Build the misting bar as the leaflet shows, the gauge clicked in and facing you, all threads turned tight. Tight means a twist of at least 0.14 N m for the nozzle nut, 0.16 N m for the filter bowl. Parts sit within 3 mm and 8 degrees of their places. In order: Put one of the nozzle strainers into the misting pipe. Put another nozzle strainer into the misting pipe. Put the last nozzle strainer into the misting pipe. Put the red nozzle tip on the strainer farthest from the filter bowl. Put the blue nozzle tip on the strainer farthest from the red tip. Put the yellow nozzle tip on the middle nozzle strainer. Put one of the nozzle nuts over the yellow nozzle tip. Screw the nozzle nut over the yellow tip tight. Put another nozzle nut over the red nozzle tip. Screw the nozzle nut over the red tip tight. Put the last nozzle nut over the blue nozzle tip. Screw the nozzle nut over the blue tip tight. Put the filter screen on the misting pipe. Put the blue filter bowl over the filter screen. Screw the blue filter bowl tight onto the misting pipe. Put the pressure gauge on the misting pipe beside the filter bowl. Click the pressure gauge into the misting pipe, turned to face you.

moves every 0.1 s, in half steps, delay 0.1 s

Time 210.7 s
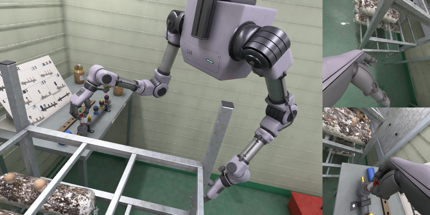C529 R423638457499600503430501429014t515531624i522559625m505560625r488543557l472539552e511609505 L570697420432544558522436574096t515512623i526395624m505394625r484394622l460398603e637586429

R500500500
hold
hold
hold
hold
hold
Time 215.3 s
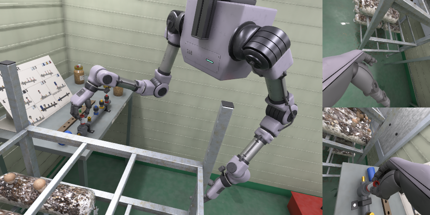C529 R424638457499600503430501429014t515531624i522559625m505560625r488543557l472539552e512609505 L570697420432544558522436574096t515512623i526395624m505394625r484394622l460398603e637586429

R500502500
R500502500
R500502500
hold
R500500500
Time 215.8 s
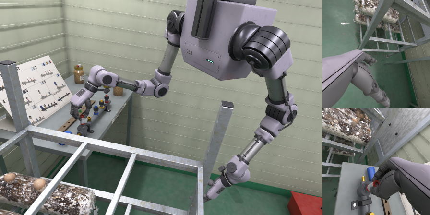C529 R424639457499600503430501429014t515531624i521559625m505560625r488543557l472539552e512609505 L570697420432544558522436574096t515512623i526395624m505394625r484394622l460398603e637586429

hold
hold
hold
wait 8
R500498500
R498494499
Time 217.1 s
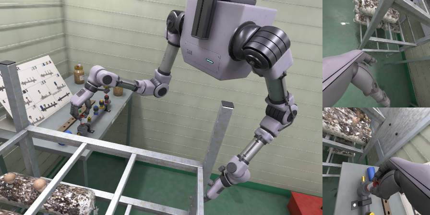C529 R424639457499600503430501429014t515531624i521559625m505560625r488543557l472539552e512609505 L570697420432544558522436574096t515512623i526395624m505394625r484394622l460398603e637586429

R496494500
R492496499
R494500500
R496502498
R500506500
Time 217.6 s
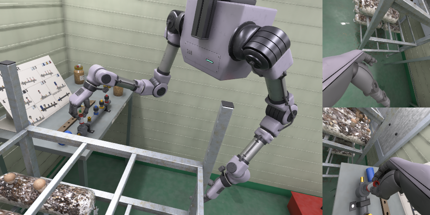C529 R423638457499600503430501429014t515531624i521559625m505560625r488543557l472539552e511609505 L570697420432544558522436574096t515512623i526395624m505394625r484394622l460398603e637586429

hold
R502504501
hold
R500502500
R500502500
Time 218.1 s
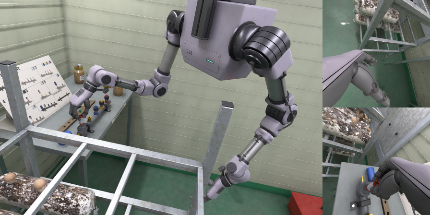C529 R423639457499600503430501429014t515531624i521559625m505560625r488543557l472539552e511609505 L570697420432544558522436574096t515512623i526395624m505394625r484394622l460398603e637586429

R500502500
R500504500
R500500500
hold
hold
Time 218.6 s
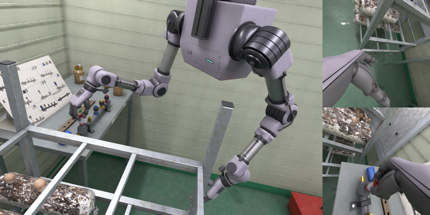C529 R423639457499600503430501429014t515531624i521559625m505560625r488543557l472539552e511609505 L570697420432544558521436574096t515512623i526395624m505394625r484394622l460398603e637586429

hold
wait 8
R500496500
R502494501
R503494503
R505496504
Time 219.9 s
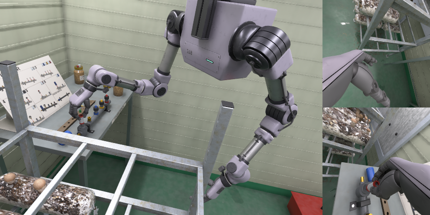C529 R423638457499600503430501429014t515531624i521559625m505560625r488543557l472539552e511609505 L570697420432544558522436574096t515512623i526395624m505394625r484394622l460398603e637586429

R503500503
R502504501
hold
R500504500
hold
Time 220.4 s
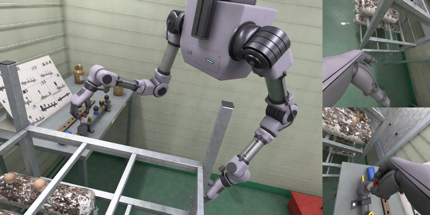C529 R423638458499600503430501429014t515531624i521559625m505560625r488543557l472539552e512609506 L570697420432544558522436574096t515512623i526395624m505394625r484394622l460398603e637586429

hold
R500502500
hold
R500500500
hold
hold
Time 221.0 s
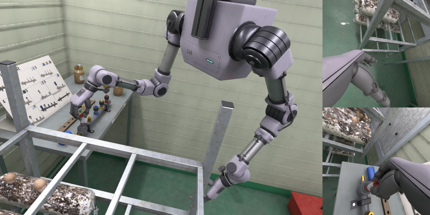C529 R423639458499600503430501429014t515531624i521559625m505560625r488543557l472539552e512609506 L570697420432544558522436574096t515512623i526395624m505394625r484394622l460398603e637586429

hold
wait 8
R500498500
R500496500
R500494500
R498496499
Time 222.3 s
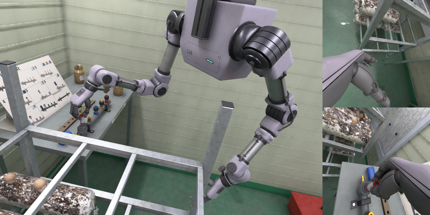C529 R423638458499600503430501429014t515531624i521559625m505560625r488543557l472539552e512609506 L570697420432544558522436574096t515512623i526395624m505394625r484394622l460398603e637586429

R496498498
R496502498
R500504500
R500506500
hold
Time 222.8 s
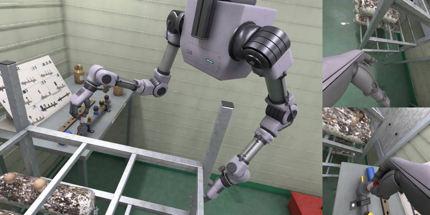C529 R423638458499600503430501429014t515531624i521559625m505560625r488543557l472539552e511609506 L570697420432544558522436574096t515512623i526395624m505394625r484394622l460398603e637586429

R500502500
hold
hold
R501502498
R500504500
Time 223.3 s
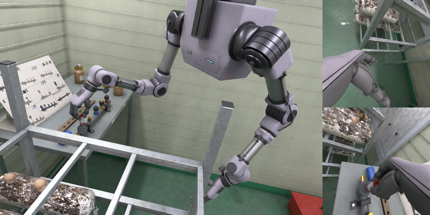C529 R423639458499600503430501429014t515531624i521559625m505560625r488543557l472539552e511609506 L570697420432544558522436574096t515512623i526395624m505394625r484394622l460398603e637586429

R500500500
hold
hold
hold
hold
hold
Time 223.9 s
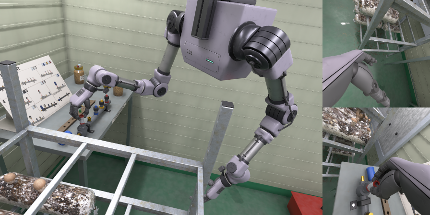C529 R423639458499600503430501429014t515531624i521559625m505560625r488543557l472539552e511609506 L570697420432544558522436574096t515512623i526395624m505394625r484394622l460398603e637586429

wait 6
R500498500
R501494498
R502494496500500504500
R504496495503500508500
R506502496503500508500
R502504496
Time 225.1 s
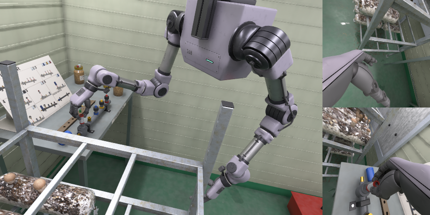C529 R423638457496600504430500429014t515531624i521559625m505560625r488543557l472539552e513609504 L570697420432544558522436574096t515512623i526395624m505394625r484394622l460398603e637586429

R500506500
R500504500
R500504500
hold
R500502500
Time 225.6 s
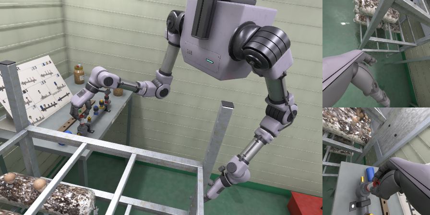C529 R423639457494600504430499429014t515531624i521559625m505560625r488543557l472539552e514609503 L570697420432544558521436574096t515512623i526395624m505394625r484394622l460398603e637586429

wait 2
R500502500
hold
R500504500
R500506500
R500508500
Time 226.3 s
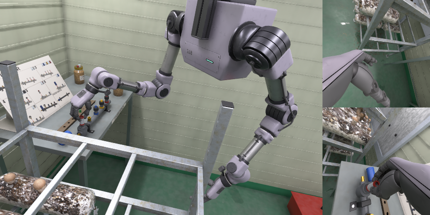C529 R423640457494600504430499429014t515531624i521559625m505560625r488543557l472539552e514609503 L570697420432544558522436574096t515512623i526395624m505394625r484394622l460398603e637586429

R500508500
R500508500
hold
hold
hold
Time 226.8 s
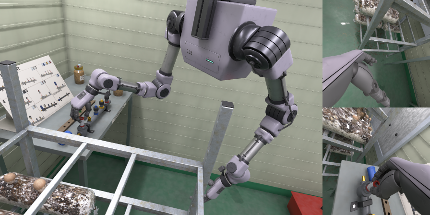C529 R423642457494600504430499429014t515531624i521559625m505560625r488543557l472539552e515609503 L570697420432544558521436574096t515512623i526395624m505394625r484394622l460398603e637586429

Rt499504499m500496498
Rt500501500i500499500m500499500
Rt500499500i500501500m500501500
hold
Rt500499500i500502500m500501500
Rt500499500i500502500m500501500
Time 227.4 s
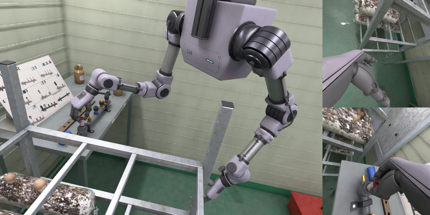C529 R423642457494600504430499429016t515529624i522560625m505561626r488543557l472539552e515609503 L570697420432544558522436574096t515512623i526395624m505394625r484394622l460398603e637586429

Rt500496500i500504500m500504500
R500498500t500493500i501509500m500509500r500499503l500499503
R500484500t500491500i501512500m500511500r500498506l500499504
R500468500500502500500t500489500i501513500m500512500r500498507l500499505
R494450498497508497500t500489500i501512500m500511500l500499504
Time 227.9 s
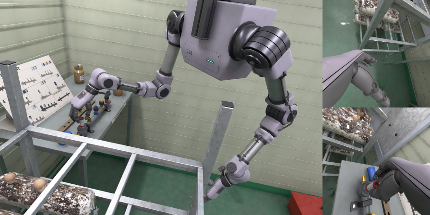C529 R424640457494600504430499429031t515523624i522568625m505569626r488541560l473539555e515609503 L570697420432544558521436574096t515512623i526395624m505394625r484394622l460398603e637586429

R487444495490518492500t500490500i501510500m500510500r500499503l500499503
R476464490485534485500t500495500r500500502
R470496488478548480500l500500501
R467514486475554477500
R465518486475556477500
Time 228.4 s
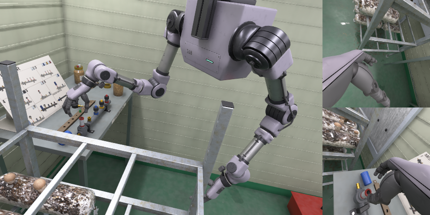C529 R420631454504600494415500447056t514511624i524582625m505582626r489540566l473538559e509608501 L570697420432544558522436574096t515512623i526395624m505394625r484394622l460398603e637586429

R465518486477556477500
R467522486475556477500
R469528487474554479500
R469536487476552479500
R479558489483540484500
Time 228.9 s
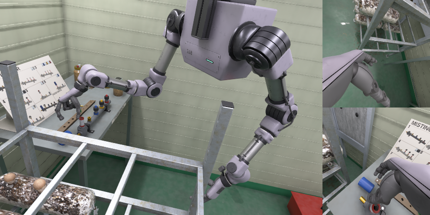C529 R411637450515593467401513492057t514511624i524582625m505583626r489540566l473538559e503607498 L570697420432544558521436574096t515512623i526395624m505394625r484394622l460398603e637586429

R489574495492522492500
R496570498497510497500
R498550499
R500522500
R502508501
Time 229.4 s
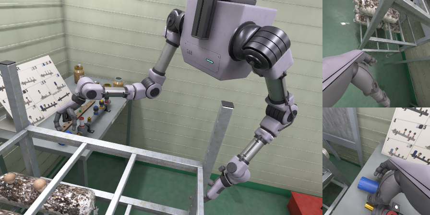C529 R408652448515588456403521511057t514511624i524582625m505583626r489540566l473538559e502607495 L570697420432544558521436574096t515512623i526395624m505394625r484394622l460398603e637586429

hold
hold
hold
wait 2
R497514501500498500500
R497528501
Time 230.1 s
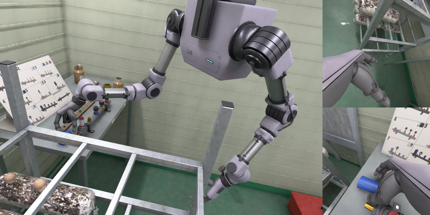C529 R408653448514589456403521511057t514511624i524582625m505583626r489540566l473538559e502607495 L570697420432544558522436574096t515512623i526395624m505394625r484394622l460398603e637586429

R499534502500498500500
R500532500
R500520500
hold
hold
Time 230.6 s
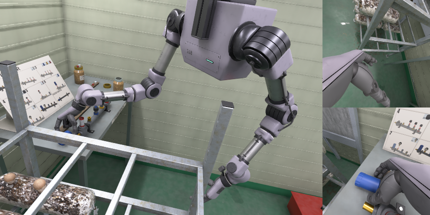C529 R408660448515589456403521509057t514511624i524582625m505583626r489540566l473538559e502607495 L570697420432544558522436574096t515512623i526395624m505394625r484394622l460398603e637586429

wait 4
Rt501504500i500496500m500496500
Rt501506500i500495500m500495500
Rm500495500
Rt500504500i500495500m500494500
Rt500504500i500495500m500494500
Rt500504500m500494500
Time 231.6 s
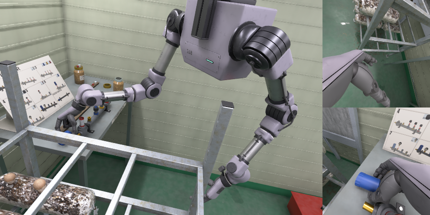C529 R408660448515589456403521509045t515517624i523577625m505577626r489540566l473538559e502607495 L570697420432544558522436574096t515512623i526395624m505394625r484394622l460398603e637586429

Rt500504500i500496500m500494500
Rt500504500i500496500m500494500
Rt500499500i500496500m500500499
Ri500498500
Rt500509498i500498499m500495498r500500499
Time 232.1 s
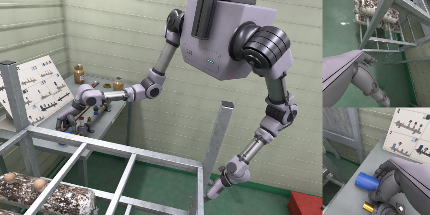C529 R408660448515589456403521509038t515519625i523571625m505571626r489540566l473538559e502607495 L570697420432544558522436574096t515512623i526395624m505394625r484394622l460398603e637586429

Rt501518497i500495499m500490498r500500497l500500498
Rt502523495i499492498m500488497
Ri499491498r500500497l500500497
R500490500m500488496r500500497
R500472500l500500498
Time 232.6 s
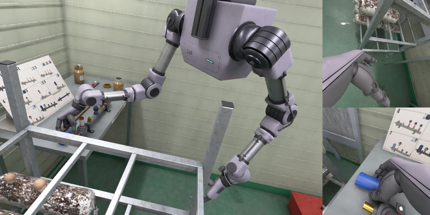C529 R408660448515589456403521509035t515521624i523571625m505570626r489540563l473538557e502607495 L570697420432544558522436574096t515512623i526395624m505394625r484394622l460398603e637586429

R500444500r500500497l500500498
R500414500
R502394501504492506500r500501497l500501498
R508392501515480517500
R514412502523470527500r500501498l500501498
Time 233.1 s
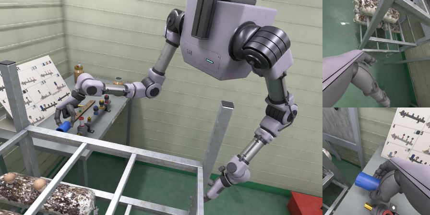C529 R408643448514589458402519508035t515521624i523571625m505570625r488541559l473538554e502607496 L570697420432544558522436574096t515512623i526395624m505394625r484394622l460398603e637586429

R519444501531462535500
R522472505536456539500r500501498l500501498
R524484505537454541500
R524488504537456541500
R524492504537456541500
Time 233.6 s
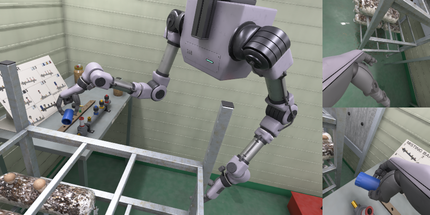C529 R412629451494599486404490475035t515521624i523571625m505570625r488542556l472540551e510609492 L570697420432544558522436574096t515512623i526395624m505394625r484394622l460398603e637586429

R524492505535454540500
R523492507535454540500
R525492508536454543500
R525492508536454543500
R524492510537456541500
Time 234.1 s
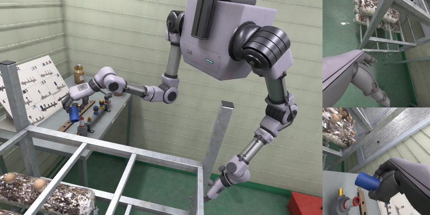C529 R417626453457590508430473434035t515521624i523571625m505570625r488542556l472540551e526610492 L570697420432544558522436574096t515512623i526395624m505394625r484394622l460398603e637586429

R524494510537454541500
R524494510535454540500
R523494514537454541500
R523494514537456541500
R521496513537456541500
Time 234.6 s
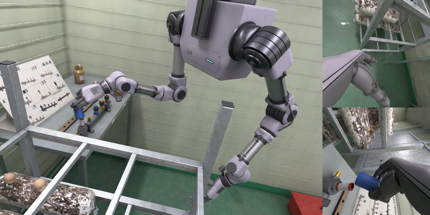C529 R422624456424564510472482406035t515521624i523571625m505570625r488542556l472540551e538610501 L570697420432544558522436574096t515512623i526395624m505394625r484394622l460398603e637586429

R517504511529464534500
R508518508518478520500
R503522503507490509500
R502514501
R500504500500498500500
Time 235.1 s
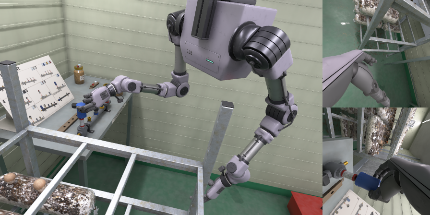C529 R425625458409542500500500400035t515521624i523571625m505570625r488542556l472540551e542608512 L570697420432544558522436574096t515512623i526395624m505394625r484394622l460398603e637586429

hold
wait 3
R500500500
hold
hold
R497514501
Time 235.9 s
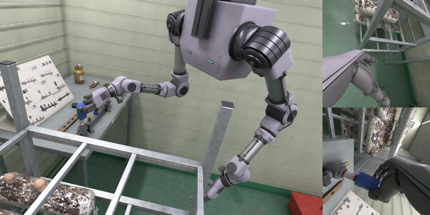C529 R425625457409542499501500400035t515521624i523571625m505570625r488542556l472540551e541608513 L570697420432544558522436574096t515512623i526395624m505394625r484394622l460398603e637586429

R495528502
R496536500
R498540499
R500540500
R502536501
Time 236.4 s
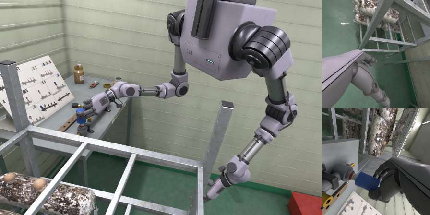C529 R424633458409542499501500400035t515521624i523571625m505570625r488542556l472540551e541608513 L570697420432544558521436574096t515512623i526395624m505394625r484394622l460398603e637586429

R502522501
hold
Rm500487495r500501500l500501500
hold
R500500500
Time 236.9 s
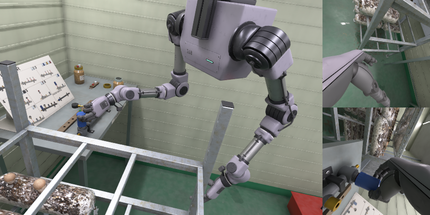C529 R424637458409542499501500400035t515521624i523571625m505570625r488543556l472540551e541608513 L570697420432544558522436574096t515512623i526395624m505394625r484394622l460398603e637586429

R500504500
R498508499
R498510499
R500510500
R502512501
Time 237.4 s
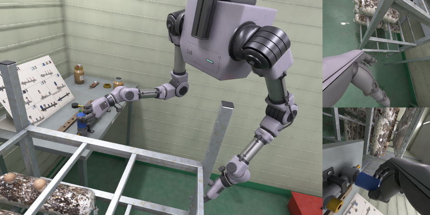C529 R424639458409542499501500400035t516520624i523570625m505570625r488543556l472541551e541608513 L570697420432544558522436574096t515512623i526395624m505394625r484394622l460398603e637586429

R500512500
R500510500
R499498502
hold
hold
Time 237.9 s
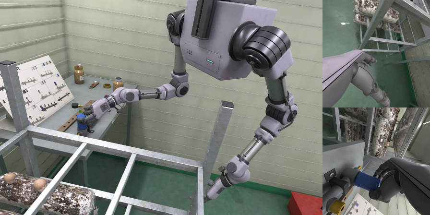C529 R425640457409542499501500400035t515521624i523571625m505571625r488543556l472541551e541608512 L570697420432544558521436574096t515512623i526395624m505394625r484394622l460398603e637586429

R497500501
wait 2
Rt502514497i500494499m500490497
Rt501504499i500498499m500497499
Rt500499500i500501500m500501500
hold
Rt500499500i500501500m500501500
Rt500499500i500501500
Rt500497500i500503500m500503500
R499498502t500494500i501507500m500508500r500498503l500499503
R499484502t500491500i501510500m500511499r500499505l500499504
R500470500502500496500t500491500i501510500m500510499r500499505l500499504
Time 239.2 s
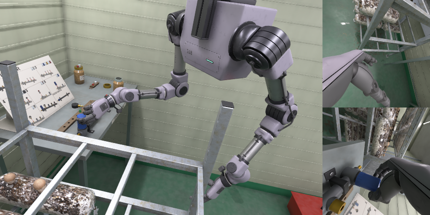C529 R424640458409542499501500400044t515517624i523576625m505576626r488543556l472540552e541608513 L570697420432544558522436574096t515512623i526395624m505394625r484394622l460398603e637586429

R499468497506502481500i501506500m500505500r500499506l500499504
R495476496512504461500r500499505l500499504
R493486497515504448500r500499504l500499503
R493494497516504440500l500499502
R493500497517506438500r500499501
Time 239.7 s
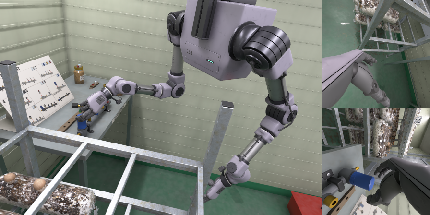C529 R424635457422562504500507400062t514508624i524585625m505585625r489541565l473538558e533609510 L570697420432544558522436574096t515512623i526395624m505394625r484394622l460398603e637586429

R489502495519506434500
R489504495519506434500
R490502498518504436500
R491504496518504436500
R490506498515504441500
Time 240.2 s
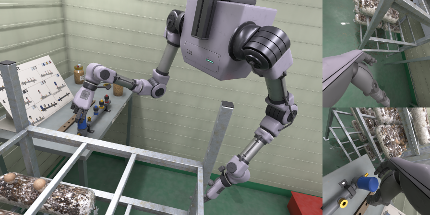C529 R423637457468593519504521402063t514508624i524585625m505585625r489540566l473538559e506608500 L570697420432544558521436574096t515512623i526395624m505394625r484394622l460398603e637586429

R493518497512504460500
R498528499507502479500
R503522499
R500508500
hold
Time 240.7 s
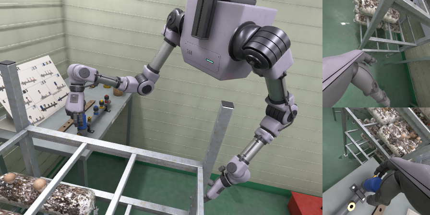C529 R423641457498596528509528404063t514508624i524585625m505585625r489540566l473538559e492603494 L570697420432544558521436574096t515512623i526395624m505394625r484394622l460398603e637586429

hold
hold
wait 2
R510500487
R520500473
R522502472
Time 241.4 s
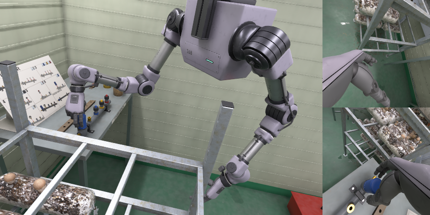C529 R424641455497596528509528404063t514508624i524585625m505585625r489540566l473538559e493603493 L570697421432544558522436574096t515512623i526395624m505394625r484394622l460398603e637586429

R517502479t501501500
R516500476t501505500
R515500469t501507501
R504500463t500509501
R492498462t498511501
